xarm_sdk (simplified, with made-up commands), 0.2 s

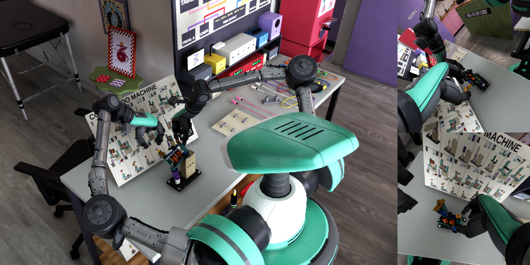R 487 -117 1080, -27 32 -91, 93 -16 -33, 17, tips 15 25 124, 15 69 126, 6 44 75, -10 40 66, -21 39 60. L 489 15 1155, -3 -7 -100, 32 94 -8, 26, tips 15 -26 124, 24 -67 126, 6 -67 125, -10 -40 66, -21 -39 59. Base. Camera -223 566 1950, 51 -56 -65, -74 -67 0
right.set_servo_cartesian([487.0, -116.7, 1080.5, -159.8, -14.7, 74.9])
right.set_gripper_position(146)
right.move_thumb(14.9, 24.8, 124.4)
right.move_index(15.4, 69.0, 125.8)
right.move_middle(6.2, 43.7, 74.6)
right.move_ring(-9.9, 40.3, 65.7)
right.move_little(-21.5, 38.7, 59.7)
left.set_servo_cartesian([488.8, 15.3, 1155.4, -175.5, -0.5, 161.1])
left.set_gripper_position(233)
left.move_thumb(14.9, -26.0, 124.3)
left.move_index(23.5, -67.0, 125.5)
left.move_middle(6.2, -67.4, 125.5)
left.move_ring(-9.9, -40.0, 66.1)
left.move_little(-21.5, -38.7, 59.2)
base.move(0.0, 0.0, 0.0)

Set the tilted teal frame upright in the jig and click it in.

right.set_servo_cartesian([483.6, -113.4, 1070.7, -159.8, -14.7, 74.8])
right.move_thumb(15.1, 24.4, 124.4)
right.move_index(15.3, 69.2, 125.8)
right.move_middle(6.0, 43.3, 74.3)
right.move_ring(-9.9, 40.5, 65.7)
right.move_little(-20.9, 38.7, 59.1)
left.set_servo_cartesian([488.4, 15.3, 1155.7, -175.5, -0.5, 161.1])
left.set_gripper_position(237)
left.move_thumb(14.8, -26.0, 124.3)
left.move_index(23.7, -67.4, 125.9)
left.move_middle(6.1, -67.6, 125.5)
left.move_ring(-10.0, -39.9, 65.5)
left.move_little(-21.2, -38.7, 59.2)
base.move(0.1, 0.0, 0.0)
